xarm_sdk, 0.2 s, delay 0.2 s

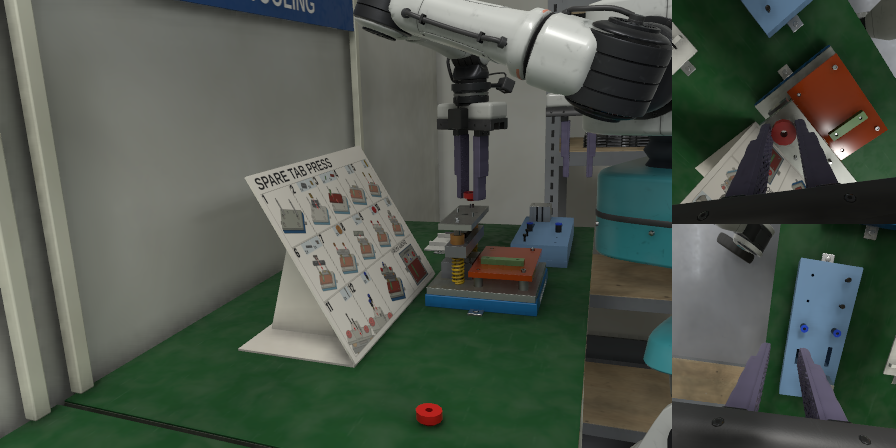R 360 -301 177, 0 0 -100, 91 42 0, 34. L 415 1 173, 1 0 -100, -100 10 -1, 29. Base. Camera -244 907 370, 74 -64 -22, -66 -75 -6
right.set_servo_cartesian([359.7, -300.6, 177.0, -179.9, 0.0, 114.6])
right.set_gripper_position(227)
left.set_servo_cartesian([415.3, 0.5, 172.8, -179.6, 0.2, -95.5])
left.set_gripper_position(191)
base.move(0.0, 0.0, 0.0)

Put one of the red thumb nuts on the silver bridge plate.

left.set_servo_cartesian([414.6, 1.0, 166.6, -180.2, 0.2, -95.1])
left.set_gripper_position(6)
base.move(0.0, -0.1, 0.0)
